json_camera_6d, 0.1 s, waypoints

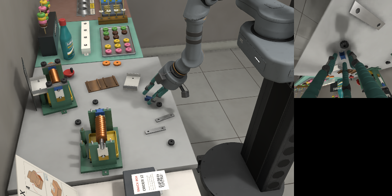R 14 -7 1259, -50 47 72, -2 83 -56, 40. Base. Camera 821, 0 -77 -64
{"arm": {"position": [0.014, -0.007, 1.259], "rotation": [0.865, 0.291, 0.408, -0.017, 0.831, -0.556], "gripper": 0.040}, "base": [0.000, 0.000, 0.000]}

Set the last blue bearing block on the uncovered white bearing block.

{"arm": {"position": [0.014, -0.006, 1.258], "rotation": [0.870, 0.288, 0.401, -0.013, 0.825, -0.565], "gripper": 0.020}, "base": [0.000, 0.001, 0.000]}
